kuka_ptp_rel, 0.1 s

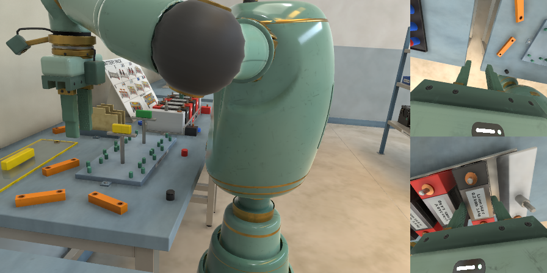R joints 106 83 -117 62 126 -90 4, 372 -685 93, 0 0 -100, -1 -100 0, 56. L joints 116 88 -95 129 144 -125 86, 330 385 234, 0 -1 -100, 1 -100 1, 34. Torso joints 343. Base. Camera 46 879 397, 12 -95 -30, -99 -15 5

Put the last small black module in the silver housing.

R: PTP_REL {A1 0.64, A2 0.42, A3 0.40, A4 0.70, A5 -0.73, A6 -0.53, A7 0.72}
R: GRIP(43.8)
L: PTP_REL {A1 0.01, A2 0.09, A3 0.01, A4 0.02, A5 0.01, A6 -0.02, A7 -0.06}
